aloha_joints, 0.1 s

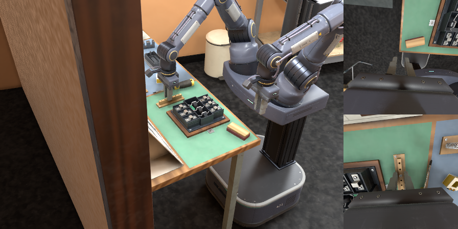R joints -35 50 -31 85 4 54 10, 523 -93 899, 0 0 -100, 1 -100 0, 18. L joints 8 -2 5 114 -21 68 5, 341 289 1027, 0 0 -100, -1 -100 0, 20. Torso joints 499. Base. Camera 1146 1092 1915, -36 -67 -64, -88 48 0
[0.142, -0.028, 0.093, 1.990, -0.373, 1.186, 0.086, 0.18, -0.607, 0.866, -0.535, 1.489, 0.071, 0.940, 0.172, 0.16, 0.499, 0.000, 0.000, 0.000]

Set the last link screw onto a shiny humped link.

[0.142, -0.028, 0.093, 1.990, -0.373, 1.186, 0.086, 0.18, -0.607, 0.866, -0.535, 1.489, 0.071, 0.940, 0.172, 0.00, 0.499, 0.000, 0.000, 0.000]
